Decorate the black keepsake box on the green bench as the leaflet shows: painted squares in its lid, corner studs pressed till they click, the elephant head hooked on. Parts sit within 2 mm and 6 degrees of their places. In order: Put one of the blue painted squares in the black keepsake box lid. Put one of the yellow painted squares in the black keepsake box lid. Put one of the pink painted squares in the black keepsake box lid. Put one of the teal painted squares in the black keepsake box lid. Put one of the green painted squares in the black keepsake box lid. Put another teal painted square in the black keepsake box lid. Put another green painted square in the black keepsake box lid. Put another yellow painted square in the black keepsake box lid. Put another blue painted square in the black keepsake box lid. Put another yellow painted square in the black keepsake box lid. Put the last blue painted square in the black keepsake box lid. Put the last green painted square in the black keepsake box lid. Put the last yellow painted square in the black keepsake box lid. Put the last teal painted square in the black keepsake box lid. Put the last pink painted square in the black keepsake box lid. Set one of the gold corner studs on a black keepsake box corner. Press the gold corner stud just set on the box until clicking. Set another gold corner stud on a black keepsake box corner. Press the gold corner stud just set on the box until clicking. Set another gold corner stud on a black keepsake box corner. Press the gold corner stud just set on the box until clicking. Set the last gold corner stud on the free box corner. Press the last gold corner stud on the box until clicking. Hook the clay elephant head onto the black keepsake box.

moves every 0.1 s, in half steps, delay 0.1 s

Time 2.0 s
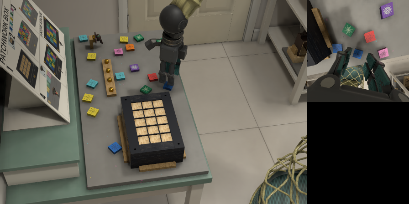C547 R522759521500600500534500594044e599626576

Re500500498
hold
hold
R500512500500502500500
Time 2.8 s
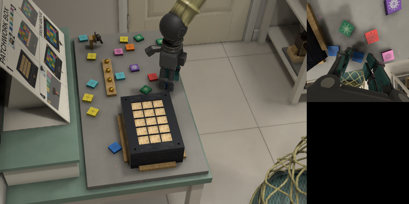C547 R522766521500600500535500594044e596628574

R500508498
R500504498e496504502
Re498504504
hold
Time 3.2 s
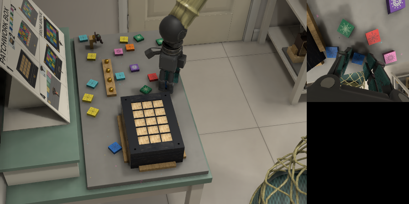C547 R522767521500600500535500594044e595629573

R502500500500500500483
hold
hold
hold
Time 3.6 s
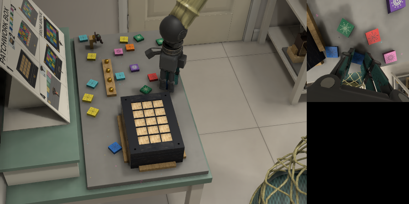C547 R522767521500600500535500594030e595629574

hold
R500500500500500500496
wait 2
R500488498
R500472498
R500444500500494500500
R500420498500488500500e537478524
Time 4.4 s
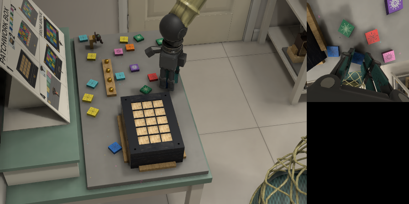C547 R522765521500600500535500594030e596628574

R497404488502484500500e537476522
R492404472502482500500e529480508
R483424443500480500500
R477452417500480498500
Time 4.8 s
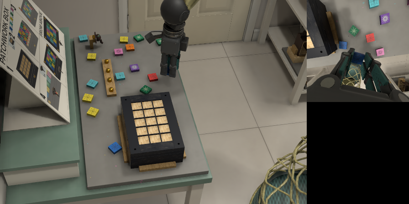C547 R522746518499600500525500597030e604623578

R470480402500482498500
R470496394500482500500e454516434
R470504392500482502500e452522435
R470504394500482502500e454524432
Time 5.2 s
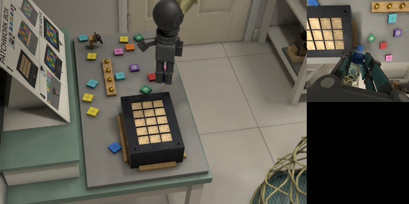C547 R516739498500600501511499599030e597624566

R472504391498482500500e456526430
R470504392498482500500e458528430
R470502394498480502500e460530428
R472504395500480502500e462532430
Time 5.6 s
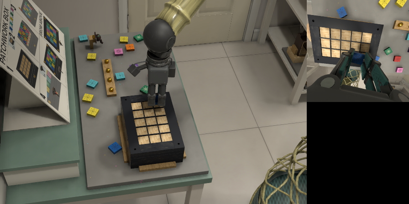C547 R510740475500600501497499600030e587630551

R472506399500482502500e464536430
R475512407500486502500
R480518431498490500500
R487522455
